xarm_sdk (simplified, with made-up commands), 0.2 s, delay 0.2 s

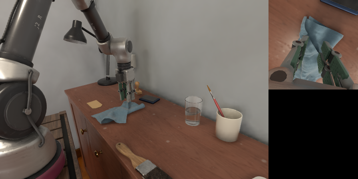R 675 208 866, 1 0 -100, 40 -92 0, 32. Camera 385 -529 1208, 38 85 -36, 90 -44 -8
arm.set_servo_cartesian([675.1, 208.1, 866.1, 180.0, -0.4, 23.6])
arm.set_gripper_position(246)

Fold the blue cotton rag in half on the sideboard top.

arm.set_servo_cartesian([640.8, 156.6, 868.1, 179.9, -0.3, 40.6])
